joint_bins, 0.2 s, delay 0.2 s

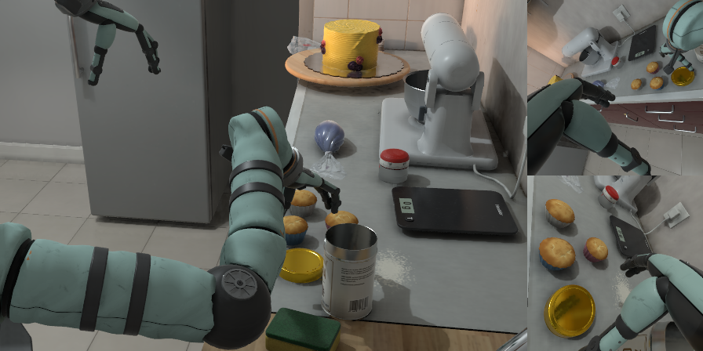R joints 67 48 -39 96 77 -102 80, 611 -184 101, 2 0 -100, 100 0 2, 81, tips 13 -21 98, 18 100 98, 3 100 99. L joints 139 48 -79 106 133 -108 124, 406 -9 343, 0 0 -100, -100 0 0, 81, tips 13 10 103, 18 -89 104, 3 -90 105. Torso joints 226. Camera -6 -886 636, 55 71 -44, 79 -61 0

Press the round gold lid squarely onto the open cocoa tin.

125 124 126 124 120 134 125 255 128 128 128 128 128 128 128 128 128 128 128 128 128 128 128 128 255 128 128 128 128 128 128 128 128 128 128
